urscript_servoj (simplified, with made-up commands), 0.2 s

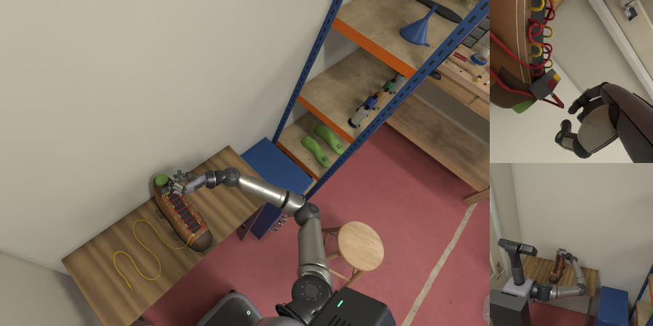R joints 57 56 125 92 150 30 15, 622 -108 251, 93 36 0, -36 93 0, 4, tips 14 27 90, 15 52 91, 5 36 62, -8 34 55. Torso joints 782. Base. Camera 251 88 1043, 27 -46 -84, -68 -71 17
servoj([1.0009, 0.9839, 2.1849, 1.6079, 2.6146, 0.5227, 0.2602])
rq_move(241)
set_thumb([0.014, 0.027, 0.090])
set_index([0.015, 0.052, 0.091])
set_middle([0.005, 0.036, 0.062])
set_ring([-0.008, 0.034, 0.055])
set_torso([0.782])
set_base([0.000, 0.000, 0.0000])

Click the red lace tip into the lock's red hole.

servoj([0.9894, 0.9755, 2.1966, 1.5756, 2.6227, 0.5416, 0.2387])
